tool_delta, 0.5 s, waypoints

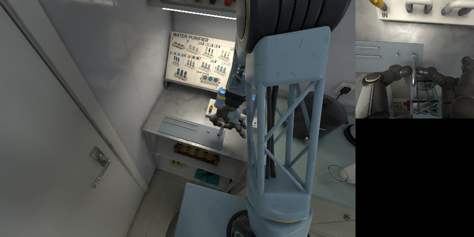R 252 761 500, 1 100 2, 95 0 -32, 8, tips 0 -19 157, 30 116 164, 0 12 159, -30 118 163. Base. Camera 1673, 0 81 59, 100 0 0

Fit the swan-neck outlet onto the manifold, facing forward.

R501500478500500500492t500503498i500485510m500494497r500487509 B501500500
